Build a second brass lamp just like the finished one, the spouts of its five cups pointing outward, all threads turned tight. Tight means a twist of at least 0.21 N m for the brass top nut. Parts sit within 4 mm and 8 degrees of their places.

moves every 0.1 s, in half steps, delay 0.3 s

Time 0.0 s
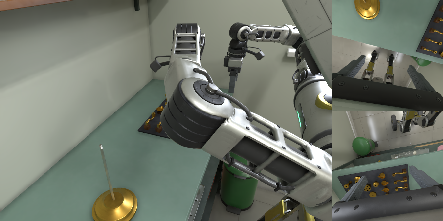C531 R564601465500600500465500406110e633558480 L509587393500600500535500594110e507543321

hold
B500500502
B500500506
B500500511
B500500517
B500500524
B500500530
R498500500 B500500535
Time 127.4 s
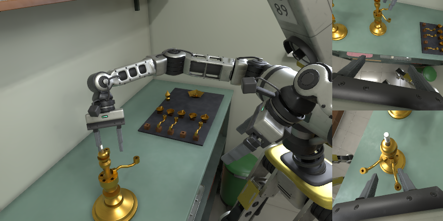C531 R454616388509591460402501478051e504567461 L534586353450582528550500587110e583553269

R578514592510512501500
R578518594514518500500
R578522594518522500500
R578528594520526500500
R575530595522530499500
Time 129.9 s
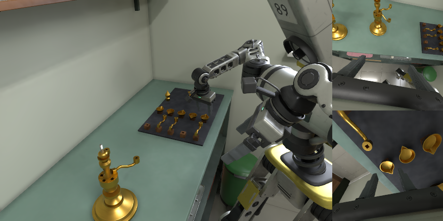C531 R541649491517597519426500567051e595577509 L534586353450582528550500587110e583552269

R502512502500504500500
R504520502500506500500
R502526502500506500500
R502530500e492506501
R500528500e490510501
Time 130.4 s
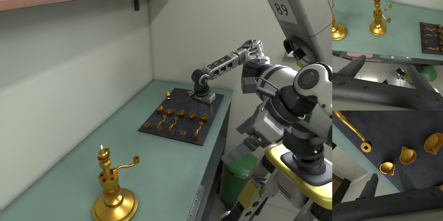C531 R541651492518597519427500568051e595577509 L534586353450582528550500587110e583552269

R500520500
R500510500
R500504500
hold
hold
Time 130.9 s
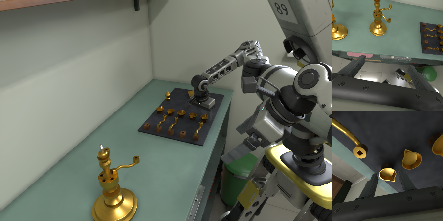C531 R542657492519596519429500570051e593579510 L534586353450582528550500587110e582552269

R500500500500502500460
R500500500500502500460
R500500500500500500460
R500500500500500500490
R500498500500500500490
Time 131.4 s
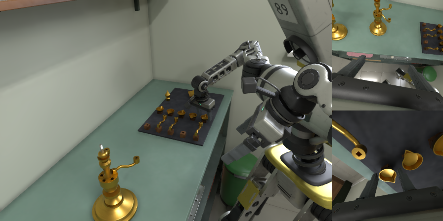C531 R542658492519597518429500571041e593579510 L534586353450582528550500587110e582552269

R500494500500500500490
R500488500
R500476498
R496462496
R488450482500502500500e496502502
R478444465500506500500e477508507
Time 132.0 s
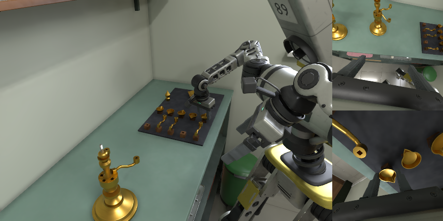C531 R542655492518597518429500570040e594578509 L534586353450582528550500587110e582552269

R462448443500510500500e440516513
R451456424500512500500
R440462410500514500500
R437466404498516500500
R437466402498516500500
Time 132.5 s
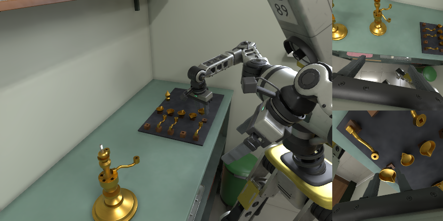C531 R534642480519597517434500575040e582580512 L534585353450582528550500587110e583552269

R437466400498516500500
R435466400498518502500
R435466402498518502500
R435466402500516500500
R435468400500516500500e398472429
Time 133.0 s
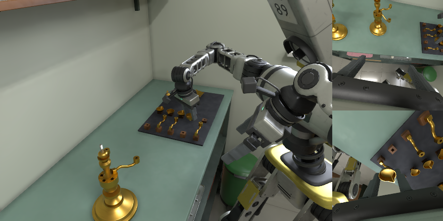C531 R519633456521597514444500583040e552578509 L534586353450582528549500587110e582552269

R437468400498516502500
R437466402498516504500
R435466402498516502500
R435466402500516502500
R435466402500516502500
